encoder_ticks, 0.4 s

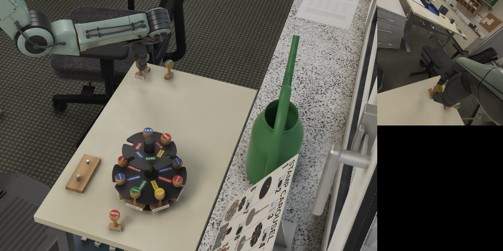R joints -46 23 69 37 -93 -90, 348 457 829, 0 1 -100, -74 67 0, 10, tips 20 35 149, 21 75 151, 8 53 82, -13 48 73. Torso joints 725. Camera 1156 -827 2032, -31 64 -70, 88 47 4
1522,2312,2838,2471,990,1023,10,20,35,149,21,75,151,8,53,82,-13,48,73,725

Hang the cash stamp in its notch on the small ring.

1606,2333,2900,2470,967,1136,0,21,44,146,22,64,147,8,53,77,-13,50,69,725
